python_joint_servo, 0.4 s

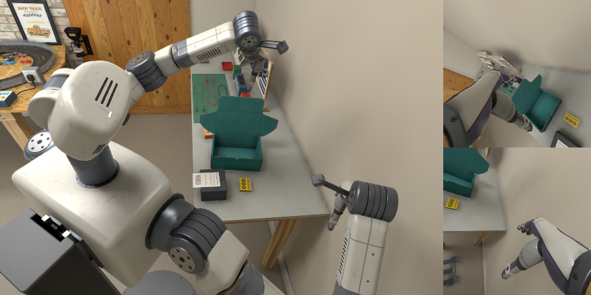R joints -15 65 54 123 77 -97 12, 385 -479 325, 0 0 -100, 100 0 0, 96, tips 15 -12 123, 21 106 124, 4 106 125, -13 107 122, -28 104 102. L joints 107 -5 -68 56 61 -97 56, 630 -96 483, 0 0 -100, -100 0 0, 96, tips 15 12 123, 21 -106 124, 4 -106 125, -13 -107 122, -28 -104 102. Torso joints 780. Base. Camera -107 -356 915, 63 32 -71, 50 -86 5
right.servo_j([-0.266, 1.137, 0.934, 2.145, 1.339, -1.688, 0.214])
right.gripper.move(0.096)
right.move_thumb(0.015, -0.012, 0.123)
right.move_index(0.021, 0.106, 0.124)
right.move_middle(0.004, 0.106, 0.125)
right.move_ring(-0.013, 0.107, 0.122)
right.move_little(-0.028, 0.104, 0.102)
left.servo_j([1.873, -0.093, -1.192, 0.982, 1.057, -1.701, 0.975])
left.gripper.move(0.096)
left.move_thumb(0.015, 0.012, 0.123)
left.move_index(0.021, -0.106, 0.124)
left.move_middle(0.004, -0.106, 0.125)
left.move_ring(-0.013, -0.107, 0.122)
left.move_little(-0.028, -0.104, 0.102)
torso.move(0.780)
base.move(0.000, 0.000, 0.000)

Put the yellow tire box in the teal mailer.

right.servo_j([-0.266, 1.143, 0.932, 2.152, 1.340, -1.691, 0.224])
left.servo_j([1.870, -0.081, -1.190, 1.000, 1.057, -1.703, 0.980])
base.move(0.027, -0.038, -0.161)
